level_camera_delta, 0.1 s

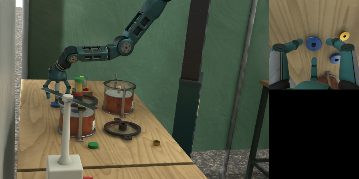R -332 614 1821, 0 100 0, 94 0 -33, 77, tips 0 -46 153, 40 23 153, -41 24 153. Base. Camera 660, 3 28 96, 100 -9 0

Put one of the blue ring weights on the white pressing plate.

R503519499500500500491t500505500i496497500m503498500 B500500500
